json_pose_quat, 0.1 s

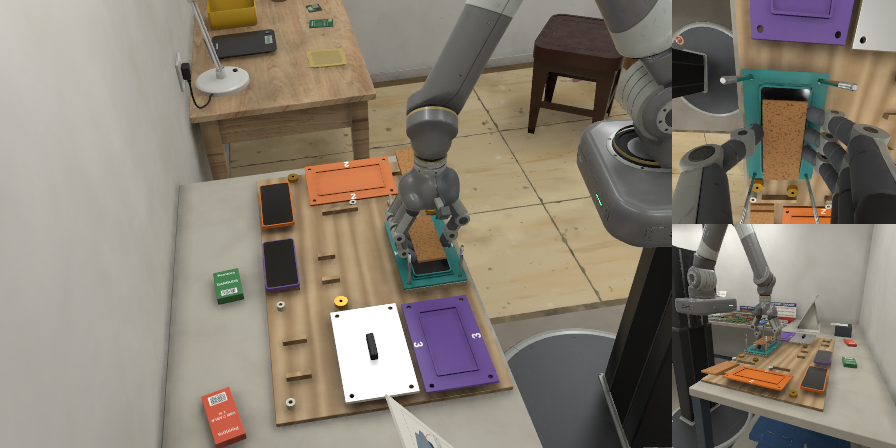R 460 31 70, 2 2 -100, 99 15 2, 52, tips 0 -39 176, 30 36 178, 0 36 178, -30 36 178. Base. Camera 560 1025 966, 6 -76 -65, -100 -2 -7
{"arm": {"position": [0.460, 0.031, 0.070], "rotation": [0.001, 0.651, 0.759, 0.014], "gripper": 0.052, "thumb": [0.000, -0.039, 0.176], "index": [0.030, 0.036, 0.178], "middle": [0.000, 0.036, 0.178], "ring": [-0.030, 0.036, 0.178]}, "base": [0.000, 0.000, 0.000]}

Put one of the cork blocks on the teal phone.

{"arm": {"position": [0.460, 0.031, 0.064], "rotation": [0.002, 0.650, 0.760, 0.015], "gripper": 0.037, "thumb": [0.000, -0.032, 0.174], "index": [0.030, 0.033, 0.177], "middle": [0.000, 0.032, 0.177], "ring": [-0.030, 0.032, 0.177]}}
